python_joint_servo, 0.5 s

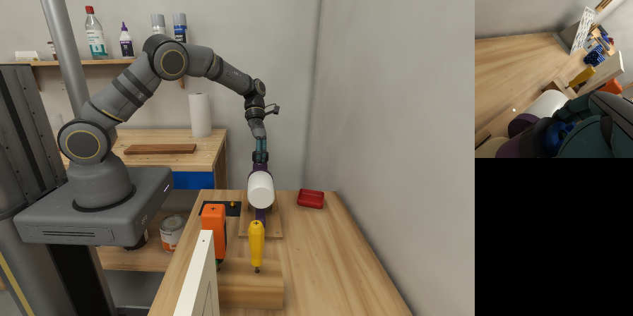R joints -21 42 25 77 -44 91 139, 467 194 206, 0 1 -100, 8 -100 0, 43, tips 16 11 105, 18 67 105, 3 66 105. Torso joints 564. Base. Camera 452 -501 486, -8 92 -38, 100 7 -2
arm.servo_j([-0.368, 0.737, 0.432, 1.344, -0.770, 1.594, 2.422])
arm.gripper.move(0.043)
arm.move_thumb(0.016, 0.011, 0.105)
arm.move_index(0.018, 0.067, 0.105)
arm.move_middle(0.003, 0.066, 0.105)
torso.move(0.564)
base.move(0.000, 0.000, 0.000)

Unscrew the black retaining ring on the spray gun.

arm.servo_j([-0.172, 0.420, 0.556, 1.864, -1.063, 0.982, 1.881])
arm.gripper.move(0.030)
arm.move_thumb(0.010, 0.021, 0.104)
arm.move_index(0.018, 0.063, 0.105)
arm.move_middle(0.004, 0.061, 0.105)
